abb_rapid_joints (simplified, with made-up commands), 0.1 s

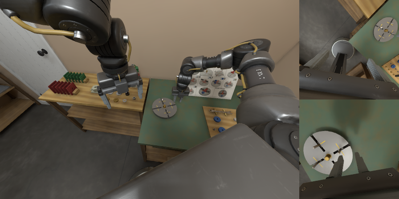R joints 99 53 -123 100 -63 1 -17, 488 -421 99, 0 0 -100, -46 -89 0, 34. L joints 138 -5 -107 106 -54 40 -153, 384 -44 389, 0 0 -100, 0 -100 0, 110. Torso joints 782. Base. Camera 122 -30 675, 60 -26 -76, -40 -92 0
T_ROB_R: MoveAbsJ [98.8,52.8,-123.4,99.9,-63.3,0.8,-16.8], v10, fine, tool0;
T_ROB_R: g_MoveTo 33.6;
T_ROB_L: MoveAbsJ [138.5,-5.2,-106.9,105.9,-53.6,40.3,-152.7], v10, fine, tool0;
T_ROB_L: g_MoveTo 110.0;
Set_torso [781.9];
Set_base [0.0,0.0,0.0];

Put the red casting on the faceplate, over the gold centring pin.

T_ROB_R: MoveAbsJ [100.0,58.7,-124.2,101.9,-64.1,-0.1,-20.8], v300, fine, tool0;
T_ROB_L: MoveAbsJ [138.5,-5.1,-106.9,106.0,-53.6,40.3,-152.8], v20, fine, tool0;
